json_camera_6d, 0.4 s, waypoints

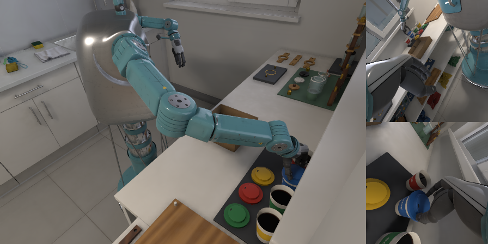R 377 160 754, 24 87 44, 81 -43 40, 36, tips 13 11 124, 15 79 125, 6 44 63. L -24 -345 1348, 7 78 63, -43 -54 72, 29, tips 15 -25 124, 21 -69 125, 4 -69 125. Base. Camera 743, -7 -77 -63
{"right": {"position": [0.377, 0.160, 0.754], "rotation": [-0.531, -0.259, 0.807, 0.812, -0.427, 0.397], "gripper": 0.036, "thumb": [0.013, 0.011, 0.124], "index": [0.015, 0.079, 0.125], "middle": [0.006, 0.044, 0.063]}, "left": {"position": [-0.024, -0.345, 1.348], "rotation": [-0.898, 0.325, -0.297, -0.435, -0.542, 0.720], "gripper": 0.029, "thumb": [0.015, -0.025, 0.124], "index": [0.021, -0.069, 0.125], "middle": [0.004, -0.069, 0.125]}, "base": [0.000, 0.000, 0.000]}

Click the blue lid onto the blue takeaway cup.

{"right": {"position": [0.377, 0.169, 0.759], "rotation": [-0.541, -0.263, 0.799, 0.808, -0.427, 0.407], "gripper": 0.021, "thumb": [0.016, 0.022, 0.124], "index": [0.016, 0.070, 0.125], "middle": [0.006, 0.044, 0.063]}, "left": {"position": [-0.021, -0.343, 1.347], "rotation": [-0.898, 0.324, -0.298, -0.435, -0.544, 0.718], "gripper": 0.030, "thumb": [0.015, -0.025, 0.124], "index": [0.021, -0.069, 0.125], "middle": [0.004, -0.069, 0.125]}, "base": [0.000, 0.000, 0.000]}
